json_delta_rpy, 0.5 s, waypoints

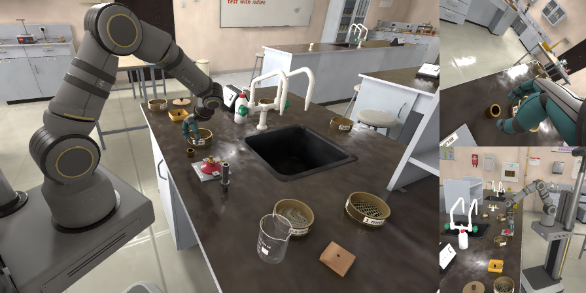R 463 46 84, 0 0 -100, 20 98 0, 43, tips 13 12 104, 20 67 105, 5 67 105. Camera -61 -490 503, 68 52 -52, 62 -78 2

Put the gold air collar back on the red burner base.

{"arm": {"position": {"x": 1.3, "y": 11.6, "z": -22.3}, "rotation": {"roll": 0.0, "pitch": 0.0, "yaw": 3.2}, "thumb": {"thumb_x": 0.2, "thumb_y": 0.5, "thumb_z": 0.0}, "index": {"index_x": 0.0, "index_y": 0.2, "index_z": 0.0}, "middle": {"middle_x": -0.1, "middle_y": 0.1, "middle_z": -0.5}}}
